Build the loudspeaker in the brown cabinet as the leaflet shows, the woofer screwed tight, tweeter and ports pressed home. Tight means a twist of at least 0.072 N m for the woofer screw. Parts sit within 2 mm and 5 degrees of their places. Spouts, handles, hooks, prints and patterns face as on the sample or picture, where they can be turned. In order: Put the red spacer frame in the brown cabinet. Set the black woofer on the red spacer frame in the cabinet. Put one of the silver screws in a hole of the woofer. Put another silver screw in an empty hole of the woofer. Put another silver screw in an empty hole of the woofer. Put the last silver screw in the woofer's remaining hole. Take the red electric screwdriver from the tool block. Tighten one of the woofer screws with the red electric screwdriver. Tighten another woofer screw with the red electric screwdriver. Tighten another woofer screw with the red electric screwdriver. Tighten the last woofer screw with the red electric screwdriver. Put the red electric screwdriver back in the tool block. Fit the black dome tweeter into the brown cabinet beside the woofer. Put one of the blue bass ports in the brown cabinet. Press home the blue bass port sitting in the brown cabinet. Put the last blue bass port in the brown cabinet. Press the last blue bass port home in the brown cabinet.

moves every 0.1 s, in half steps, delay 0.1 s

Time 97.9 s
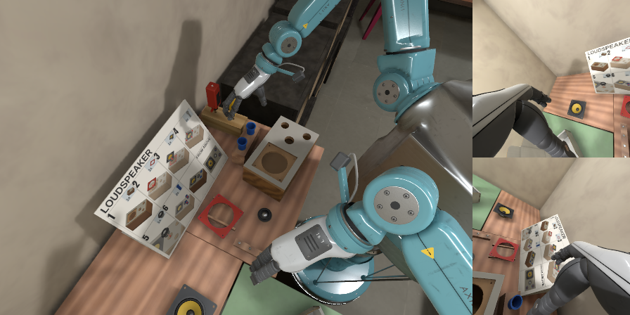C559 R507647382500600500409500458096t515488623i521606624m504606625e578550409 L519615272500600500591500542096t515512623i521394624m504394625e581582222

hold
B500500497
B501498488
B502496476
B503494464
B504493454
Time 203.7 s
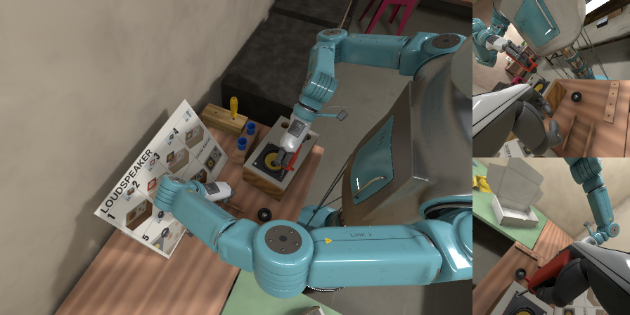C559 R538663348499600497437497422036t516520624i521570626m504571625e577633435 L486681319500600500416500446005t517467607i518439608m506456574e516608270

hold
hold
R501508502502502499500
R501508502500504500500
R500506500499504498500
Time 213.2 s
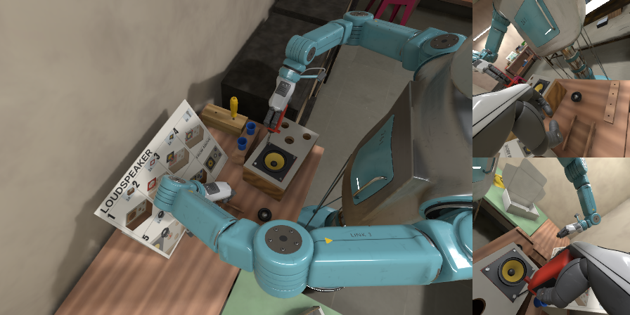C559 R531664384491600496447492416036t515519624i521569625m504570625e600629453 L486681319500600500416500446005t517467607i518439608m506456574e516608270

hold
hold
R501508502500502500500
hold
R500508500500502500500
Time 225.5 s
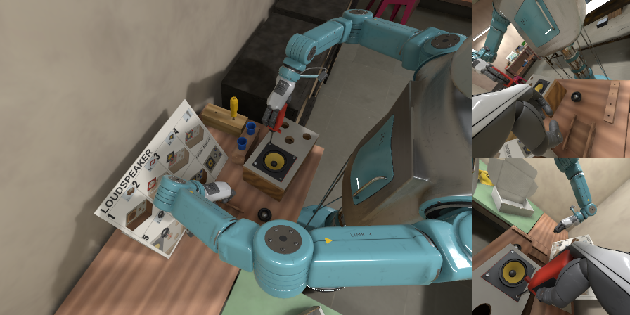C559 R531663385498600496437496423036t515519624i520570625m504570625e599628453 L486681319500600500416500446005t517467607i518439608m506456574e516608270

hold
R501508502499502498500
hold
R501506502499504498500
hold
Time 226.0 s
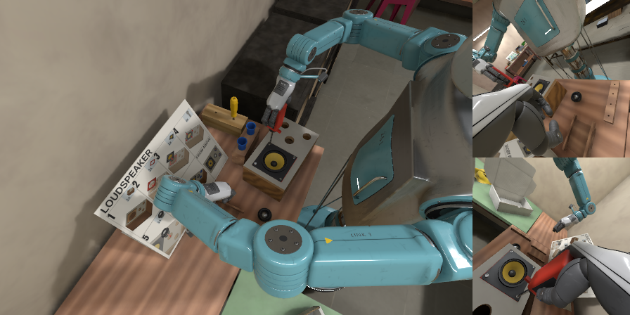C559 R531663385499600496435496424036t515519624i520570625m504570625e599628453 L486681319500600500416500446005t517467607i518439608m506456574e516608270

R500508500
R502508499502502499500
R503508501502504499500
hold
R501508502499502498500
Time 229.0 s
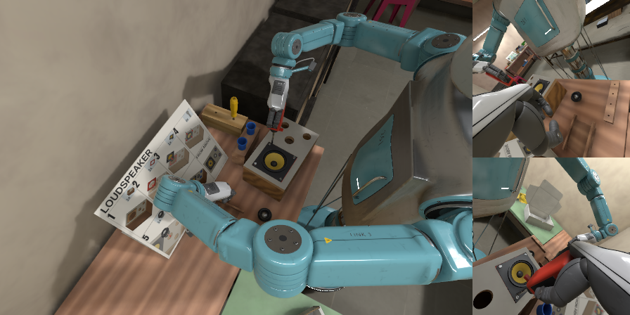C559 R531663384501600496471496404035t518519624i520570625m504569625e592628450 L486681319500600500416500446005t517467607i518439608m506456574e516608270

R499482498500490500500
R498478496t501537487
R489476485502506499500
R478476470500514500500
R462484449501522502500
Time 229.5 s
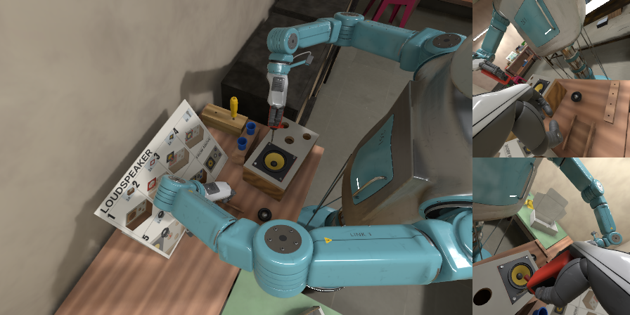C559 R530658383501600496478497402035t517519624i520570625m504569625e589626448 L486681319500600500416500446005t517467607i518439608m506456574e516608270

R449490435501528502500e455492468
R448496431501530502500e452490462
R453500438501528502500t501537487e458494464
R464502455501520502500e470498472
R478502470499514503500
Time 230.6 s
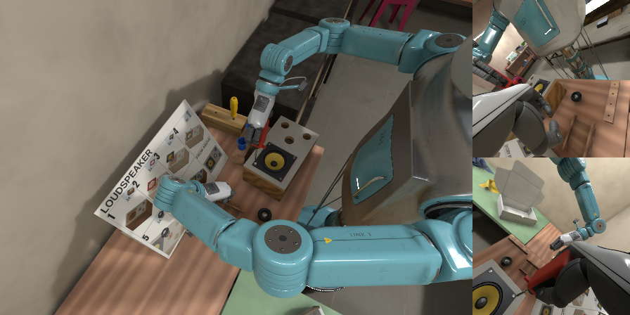C559 R516657364498600497452496413036t516519624i520570625m504570625e576625437 L486681319500600500416500446005t517467607i518439608m506456574e516608270

R505514496500498500500t501537488
R505520496
R503518497500496500500
R501516497
R500512500
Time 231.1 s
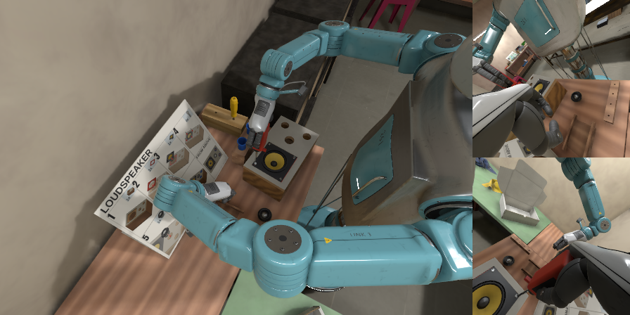C559 R516661363498600497453496412036t515519624i520569625m504570625e576627437 L486681319500600500416500446005t517467607i518439608m506456574e516608270

R500506500
hold
hold
R501506502499502498500
R501508502
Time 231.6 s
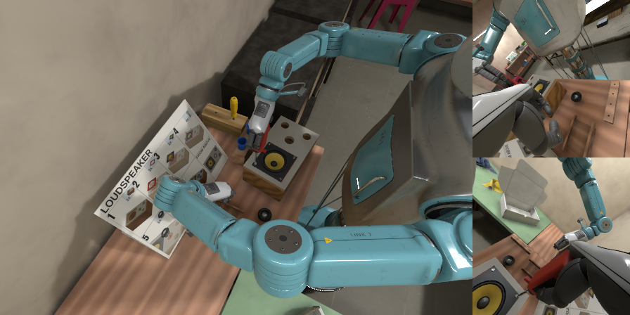C559 R516662363498600497453496412036t515519624i520569625m504570625e576627437 L486681319500600500416500446005t517467607i518439608m506456574e516608270

R500508500500502500500
R500508500502502499500
R500506500500502500500
R501506502500504500500
hold
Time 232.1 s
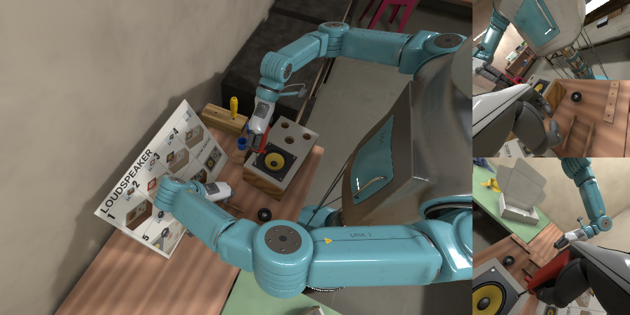C559 R516662363499600496452496413036t515519624i520569625m504570625e576628437 L486681319500600500416500446005t517467607i518439608m506456574e516608270

R501508502
R500508500502502499500
hold
R501508502502502499500
R501510502500504500500
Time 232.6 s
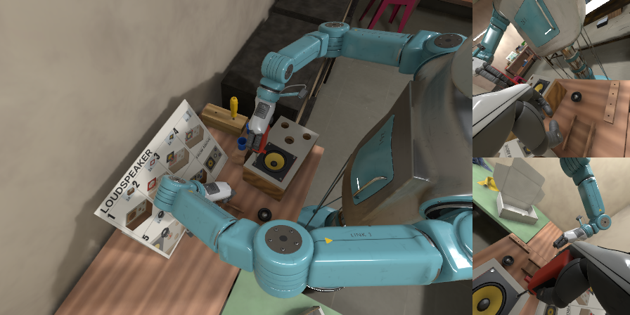C559 R516662363499600497450496414036t515519624i520569625m504570625e576628437 L486681319500600500416500446005t517467607i518439608m506456574e516608270

hold
R501508502
R499508503502502499500
R499508503502504499500
hold
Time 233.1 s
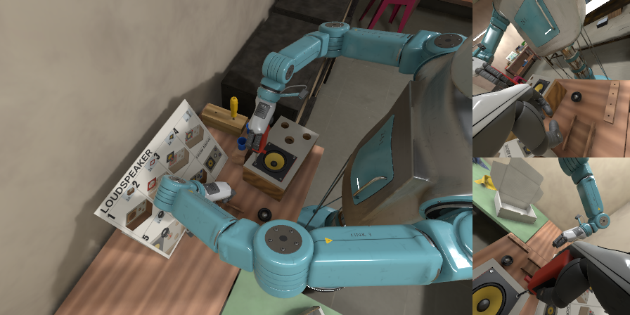C559 R516663363498600497448496415036t515519624i520569625m504570625e577628437 L486681319500600500416500446005t517467607i518439608m506456574e516608270

R501508502500502500500
R501510502500502500500
hold
R501508502502504499500
hold
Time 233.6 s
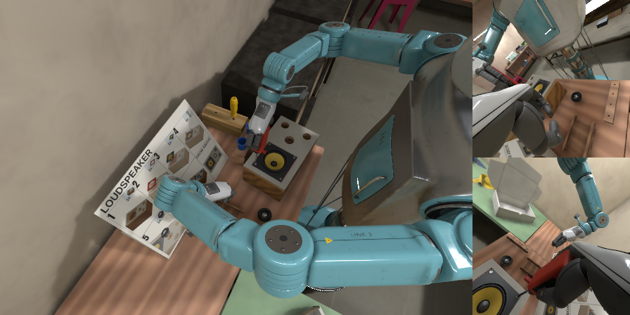C559 R516663363498600496446496416036t515519624i520569625m504570625e577628437 L486681319500600500416500446005t517467607i518439608m506456574e516608270

hold
R499510503500502500500
R501508502500504500500t504537487m500485494
R501508502
R501508502502502499500
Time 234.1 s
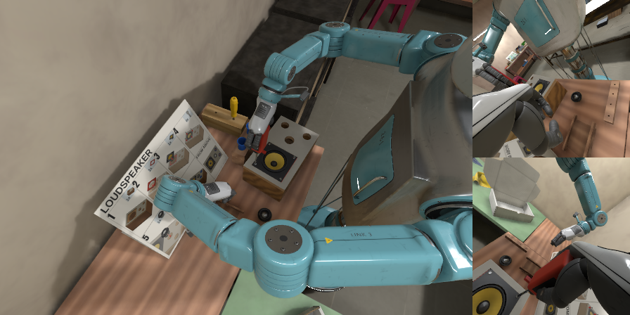C559 R516663363498600496444496417036t515519624i520569625m504570625e577628437 L486681319500600500416500446005t517467607i518439608m506456574e516608270

R499508503502502499500
hold
R501508502500504500500
hold
R501510502
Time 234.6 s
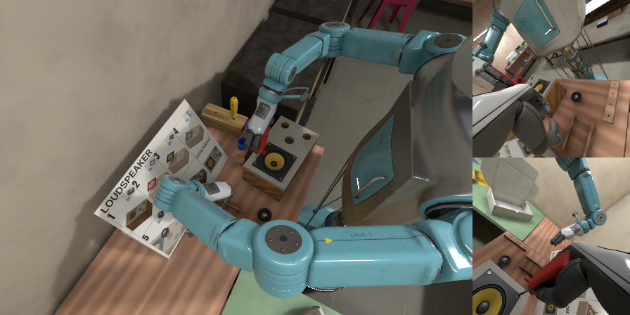C559 R516663363498600497442496418036t515519624i520570625m504570625e577628438 L486681319500600500416500446005t517467607i518439608m506456574e516608270

R498510501502502499500
R500508500502504499500
R501508502
R501508502500502500500
R501508502500502500500
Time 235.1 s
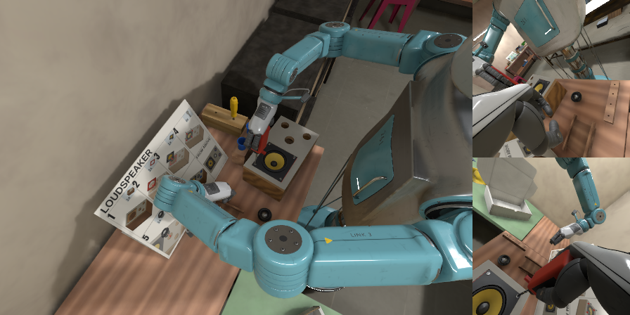C559 R516663363498600497441496420036t515519624i520570625m504570625e577628437 L486681319500600500416500446005t517467607i518439608m506456574e516608270

R499508503500504500500
hold
R501508502
R501508502500502500500
R501508502500504500500
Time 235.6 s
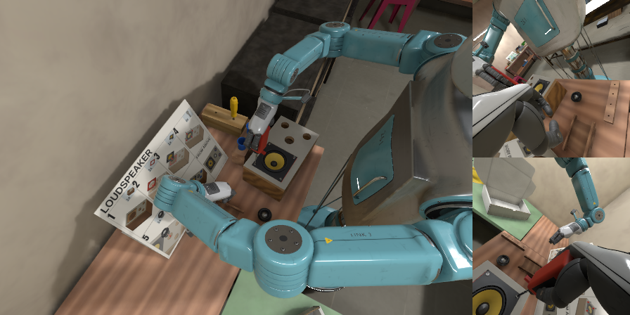C559 R516663363498600497439496421036t515519624i520570625m504570625e577628438 L486681319500600500416500446005t517467607i518439608m506456574e516608270

hold
R499508503502502499500
R499510503502504499500
hold
R501508502
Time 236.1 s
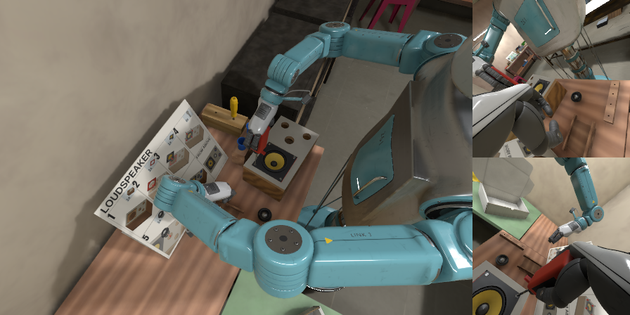C559 R516663363498600497437496422036t515519624i520570625m504570625e577628438 L486681319500600500416500446005t517467607i518439608m506456574e516608270

R501508502499502498500
R501508502499504498500
Rt502537488
hold
R499508503500502500500
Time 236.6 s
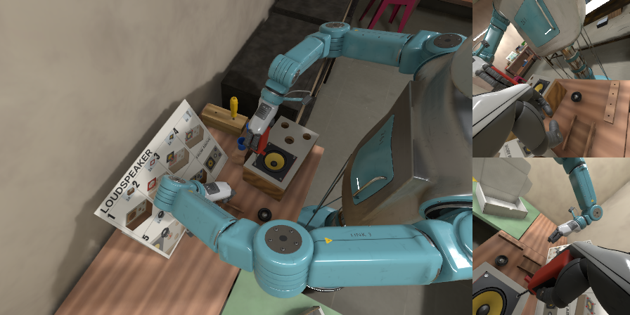C559 R516663363498600497436496424036t515519624i520570625m504570625e578629438 L486681319500600500416500446005t517467607i518439608m506456574e516608270

R499508503502504499500
R501508502502504499500
hold
R501510502500502500500
R499508503500504500500
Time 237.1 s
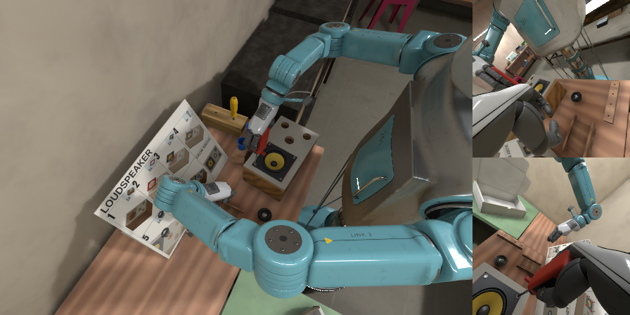C559 R516663363498600497434496425036t515519624i520570625m504570625e578629438 L486681319500600500416500446005t517467607i518439608m506456574e516608270

hold
hold
R501508502502502499500
hold
R501508502500502500500
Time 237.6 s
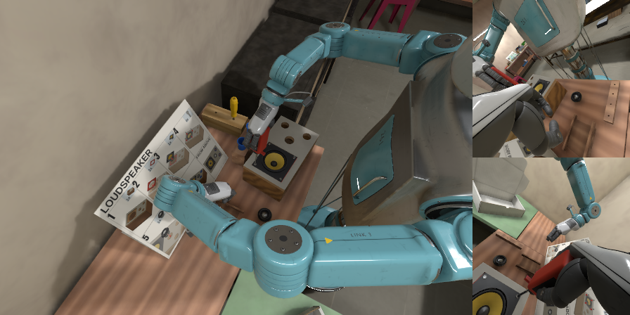C559 R516663363498600497432496426036t515519624i520570625m504570625e578629438 L486681319500600500416500446005t517467607i518439608m506456574e516608270

hold
hold
hold
hold
R499508503
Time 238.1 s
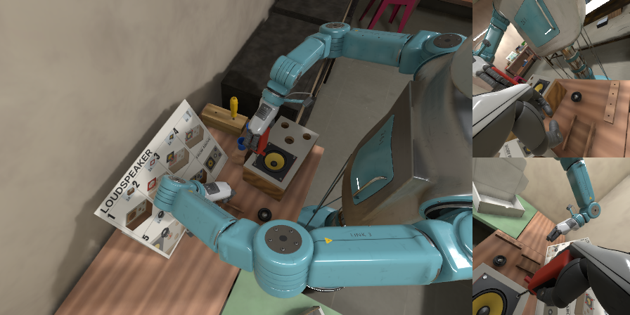C559 R516664363498600497432496427036t514519624i520569625m504570625e578629438 L486681319500600500416500446005t517467607i518439608m506456574e516608270

R499508503502502499500
R499508503502504499500
hold
hold
R498498501500500500500t506536488
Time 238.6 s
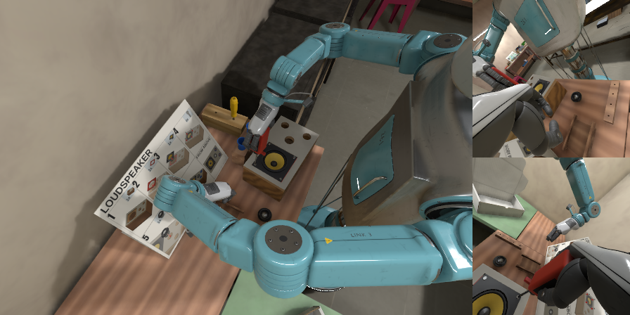C559 R516664363498600496432496427036t512520624i521569625m504571625e578629438 L486681319500600500416500446005t517467607i518439608m506456574e516608270

hold
Rt509536488
hold
Rt511536488
R499500503503502503500
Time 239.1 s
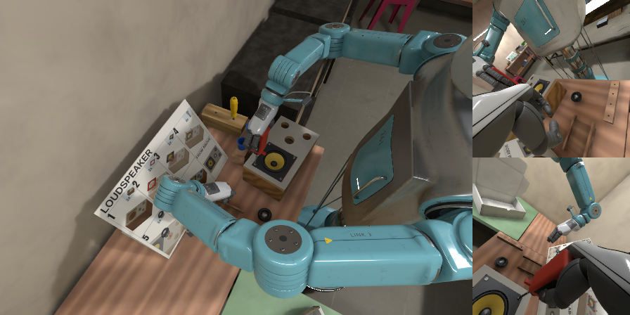C559 R517664363500600495433496426036t511520624i521569625m505572625e578629438 L486681319500600500416500446005t517467607i518439608m506456574e516608270

R499498503503490503500
R498496501501474502500
R497496499500466500500
R499494498500462500500
R500494496500464500500
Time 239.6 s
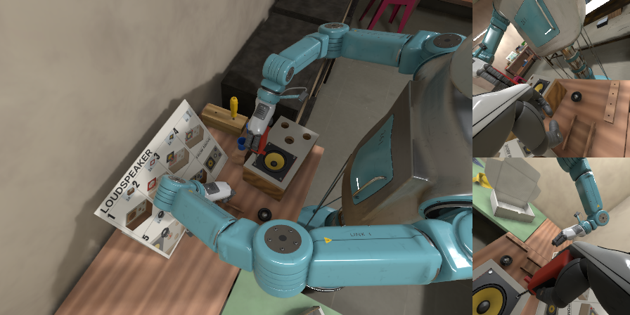C559 R516664363499600496448497415036t515519624i520569625m504570625e577629437 L486681319500600500416500446005t517467607i518439608m506456574e516608270

R501494497502466499500
R501494497502468499500
R501492497500470500500
R500490500499476498500
R500488500500484500500
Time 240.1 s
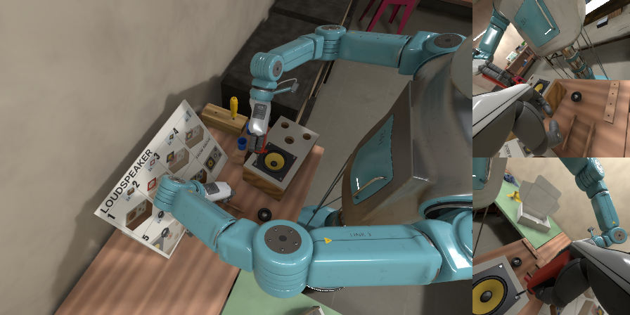C559 R516662362500600497475497403036t517519624i520569625m504569625e573628433 L486681319500600500416500446005t517467607i518439608m506456574e516608270

R502482499500492500500
R506478499
R521474502
R539476509
R566480515501502502500e538492546
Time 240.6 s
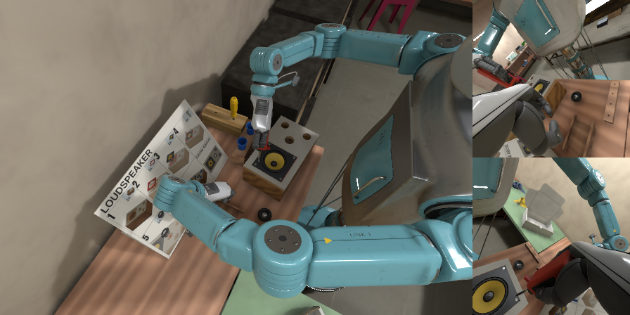C559 R519657363501600497480497402036t517519624i520569625m504569625e572626433 L486681319500600500416500446005t517467607i518439608m506456574e516608270

R586488516501504502500e551496556
R600494519501504502500t502537487m501487495e561500558
R603502520500504500500e568504555
R593506518500504500500e564502546
R578508513500504500500
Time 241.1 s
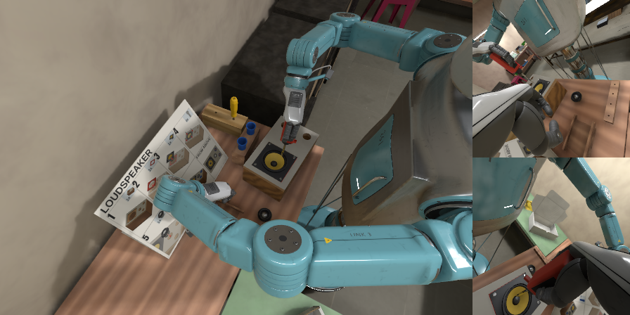C559 R542656367498600498477497403036t516519624i520569625m504570625e586626446 L486681319500600500416500446005t517467607i518439608m506456574e516608270

R555506511
R534502507
R516500502
hold
R500498500
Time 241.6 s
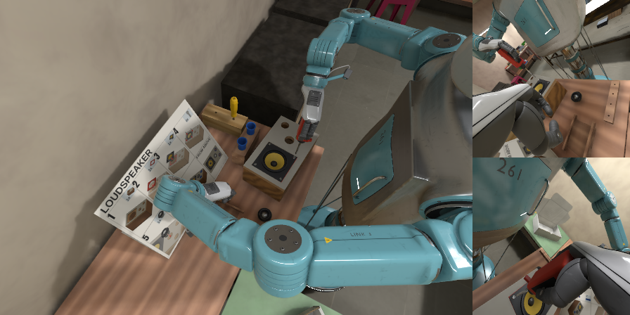C559 R553657369498600498476497403036t516519624i520569625m504570625e595626452 L486681319500600500416500446005t517467607i518439608m506456574e516608270

hold
hold
hold
R501506502500498500500
R499514503498498501500
R499520503498498501500
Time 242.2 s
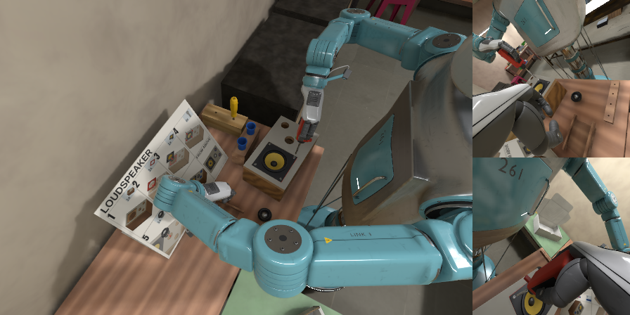C559 R553658369498600498477497403036t516519624i520569625m504570625e596626452 L486681319500600500416500446005t517467607i518439608m506456574e516608270

R501518502498498501500t502537487
R501516502
R501512502
R500506500
hold
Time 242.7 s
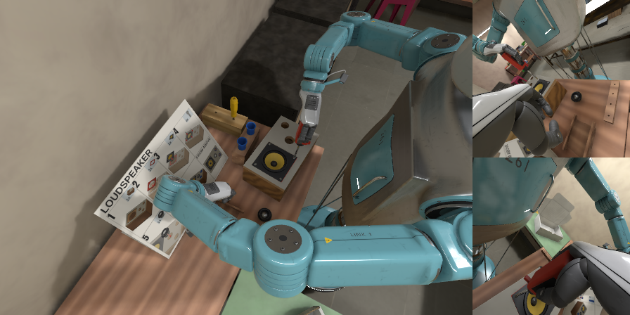C559 R553662370498600496477496403036t516519624i520569625m504570625e597629452 L486681319500600500416500446005t517467607i518439608m506456574e516608270

hold
R498504501
hold
R500506500500502500500
hold
R500506500500502500500
R500506500500502500500
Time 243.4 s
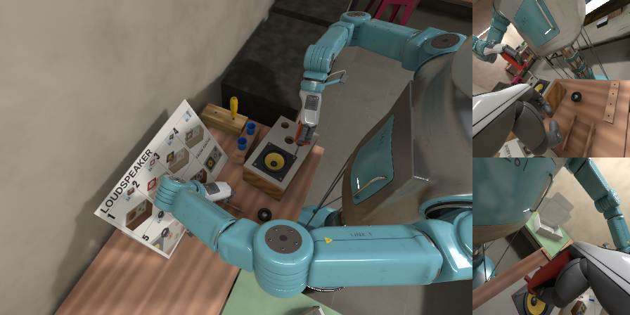C559 R553662370498600496477496403036t516519624i520569625m504570625e597629452 L486681319500600500416500446005t517467607i518439608m506456574e516608270

R500508500500504500500
hold
R501506502
R501506502500502500500t501537488m500486495
hold
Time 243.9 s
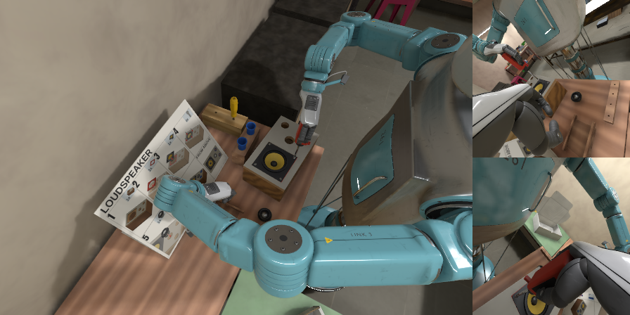C559 R553662370498600496475496403036t516519624i520569625m504570625e598629452 L486681319500600500416500446005t517467607i518439608m506456574e516608270

R500506500500504500500
hold
hold
R498508501501502502500
R498508501501504502500
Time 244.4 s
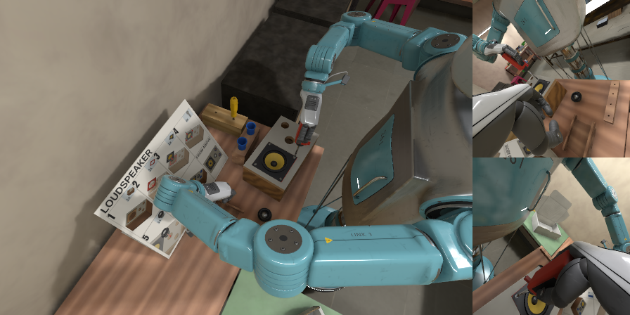C559 R553663370498600496473496404036t515519624i520569625m503570625e598629452 L486681319500600500416500446005t517467607i518439608m506456574e516608270

R501506502
R501506502500502500500
R498506501500502500500
hold
R498508501500504500500
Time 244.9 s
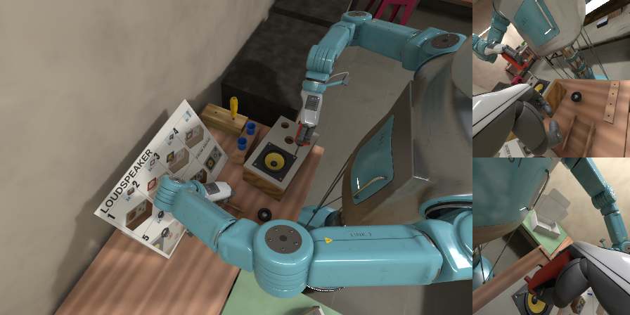C559 R553663370498600496470496405036t515519624i520569625m503570625e598629453 L486681319500600500416500446005t517467607i518439608m506456574e516608270

hold
R501506502501502502500
R501506502501502502500
hold
R500506500500502500500
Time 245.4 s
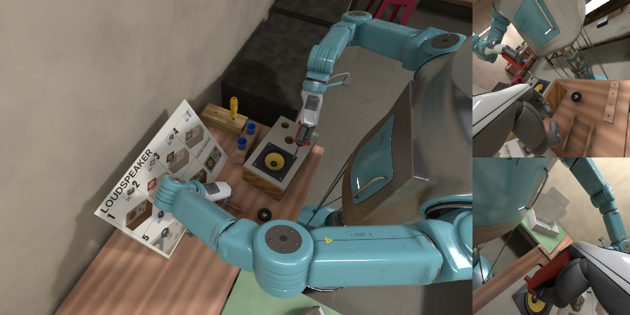C559 R553663370498600496468496405036t515519624i520569625m503570625e599629453 L486681319500600500416500446005t517467607i518439608m506456574e516608270

R498508501500504500500
hold
R500506500501502502500
R500506500501502502500
hold
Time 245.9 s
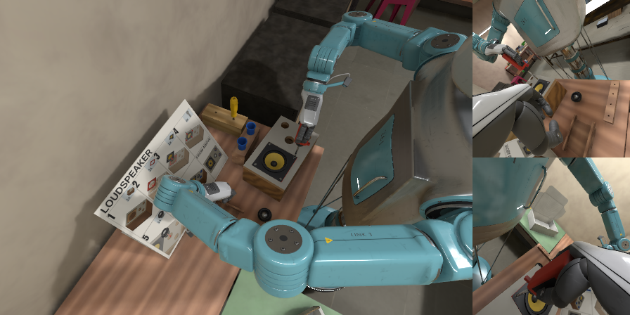C559 R553663370498600496466496406036t515519624i520569625m503570625e599629453 L486681319500600500416500446005t517467607i518439608m506456574e516608270

R499506503500502500500
R499506503500504500500
hold
R500506500
R500506500501502502500
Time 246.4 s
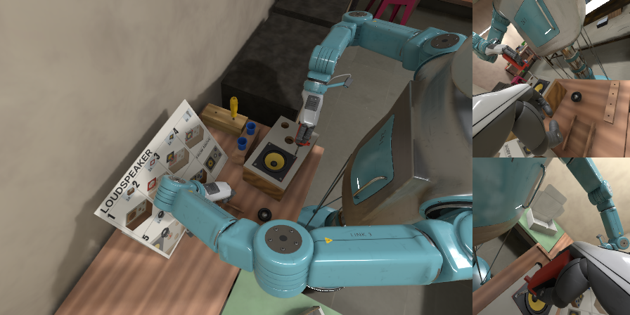C559 R553663370498600496464496407036t515519624i520569625m503570625e599629453 L486681319500600500416500446005t517467607i518439608m506456574e516608270

R498508501501504502500
hold
R498506501500502500500
R500506500500502500500
R498506501500504500500
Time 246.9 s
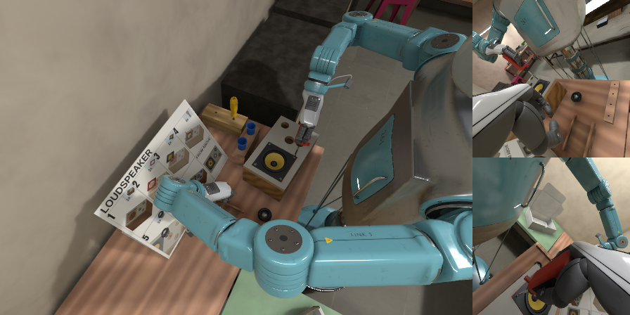C559 R553663370498600496462496408036t515519624i520569625m503570625e599629453 L486681319500600500416500446005t517467607i518439608m506456574e516608270

hold
R501506502501502502500
R501506502501502502500
hold
R498506501500504500500
